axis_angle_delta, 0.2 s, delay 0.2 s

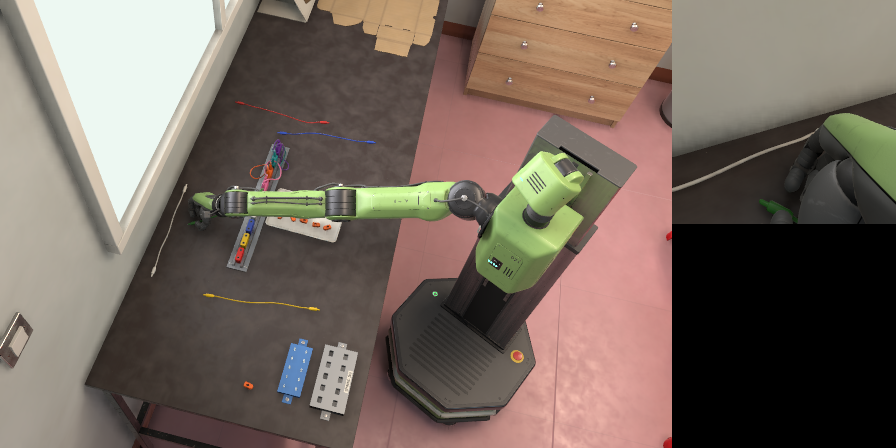R 501 -783 9, 40 -15 -90, -34 -94 0, 9, tips 17 30 107, 18 65 108, 7 43 74, -10 40 66. Base. Camera 1098 119 1669, -45 -30 -84, -65 76 7

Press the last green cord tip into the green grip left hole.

position: 0.0 0.1 -0.6; rotation: -0.17 -0.54 -0.83 2.6; gripper: 1.0; thumb: -0.1 0.0 0.0; index: 0.0 0.0 0.0; middle: 0.0 0.0 0.0; ring: 0.0 0.0 0.0
